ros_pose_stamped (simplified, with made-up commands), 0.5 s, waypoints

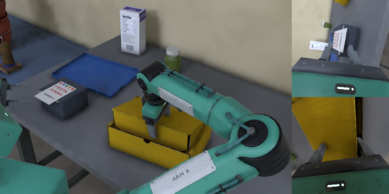R 510 -293 124, 26 -5 -96, -94 22 -26, 87. L 547 199 115, 61 -73 -31, -31 14 -94, 43. Base. Camera -353 -478 838, 79 21 -57, 26 -97 0
right_pose: {position: {x: 0.5098, y: -0.2935, z: 0.1242}, orientation: {x: -0.615, y: 0.778, z: -0.101, w: 0.087}}
right_gripper: {position: 0.0873}
left_pose: {position: {x: 0.5468, y: 0.1987, z: 0.1147}, orientation: {x: -0.330, y: 0.738, z: -0.567, w: 0.157}}
left_gripper: {position: 0.0425}
base: {forward: 0.0000, left: 0.0000, turn_left: 0.000}

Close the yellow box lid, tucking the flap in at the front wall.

right_pose: {position: {x: 0.5021, y: -0.2912, z: 0.1251}, orientation: {x: -0.617, y: 0.781, z: -0.075, w: 0.063}}
right_gripper: {position: 0.1100}
left_pose: {position: {x: 0.5526, y: 0.1915, z: 0.1117}, orientation: {x: -0.330, y: 0.739, z: -0.567, w: 0.158}}
base: {forward: 0.0003, left: -0.0003, turn_left: 0.000}
